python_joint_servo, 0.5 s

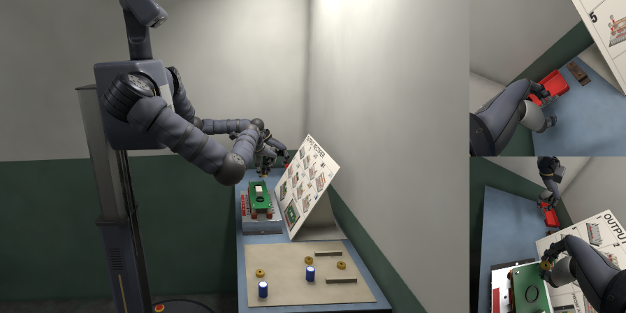R joints 50 1 -78 88 31 -64 31, 445 183 984, 0 0 -100, 61 79 0, 17, tips 16 29 124, 24 60 126, 6 62 125, -10 42 56, -22 42 51. L joints 8 44 -6 86 42 -54 4, 539 448 928, 0 1 -100, -100 -3 0, 29, tips 14 -25 124, 24 -69 125, 6 -69 125, -10 -40 66, -22 -39 60. Torso joints 867. Base. Camera 369 -1039 1475, -3 95 -32, 100 2 -4
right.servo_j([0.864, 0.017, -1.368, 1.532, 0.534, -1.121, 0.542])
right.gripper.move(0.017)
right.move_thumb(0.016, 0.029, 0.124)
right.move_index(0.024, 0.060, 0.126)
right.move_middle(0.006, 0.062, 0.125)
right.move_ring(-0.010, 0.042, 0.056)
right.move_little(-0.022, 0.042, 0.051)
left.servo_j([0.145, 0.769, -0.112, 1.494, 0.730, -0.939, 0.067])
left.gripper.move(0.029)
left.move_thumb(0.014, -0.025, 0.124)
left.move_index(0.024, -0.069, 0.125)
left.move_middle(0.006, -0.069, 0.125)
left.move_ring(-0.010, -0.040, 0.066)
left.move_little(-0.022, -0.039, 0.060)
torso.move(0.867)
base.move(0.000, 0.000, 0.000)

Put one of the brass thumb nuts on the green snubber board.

right.servo_j([0.843, 0.018, -1.364, 1.490, 0.552, -1.069, 0.520])
right.gripper.move(0.002)
right.move_thumb(0.018, 0.045, 0.119)
right.move_index(0.022, 0.051, 0.123)
right.move_middle(0.006, 0.056, 0.122)
right.move_ring(-0.010, 0.043, 0.056)
left.move_thumb(0.015, -0.025, 0.124)
left.move_ring(-0.010, -0.041, 0.067)
left.move_little(-0.021, -0.039, 0.060)
